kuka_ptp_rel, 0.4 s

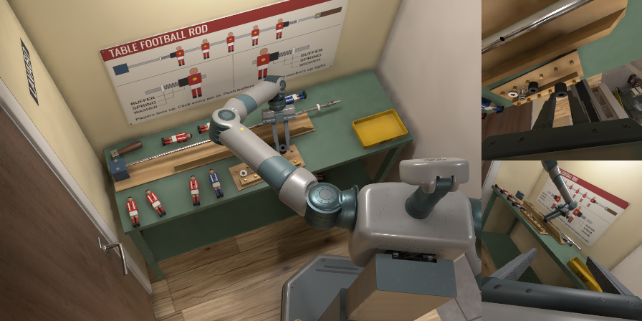R joints -36 24 -5 134 -92 35 -101, 345 -101 114, 60 79 -12, 73 -48 48, 128. L joints 78 52 -101 85 115 -94 41, 473 352 100, -60 -21 -77, 21 -97 10, 30. Torso joints 821. Base. Camera -482 414 1791, 46 5 -89, 10 -100 -1

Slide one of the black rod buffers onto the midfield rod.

R: PTP_REL {A1 0.00, A2 -0.02, A3 -0.03, A4 -0.09, A5 0.10, A6 -0.01, A7 -0.17}
L: PTP_REL {A1 -1.44, A2 -1.90, A3 7.67, A4 0.41, A5 -0.52, A6 12.30, A7 -20.86}
L: GRIP(0.8)
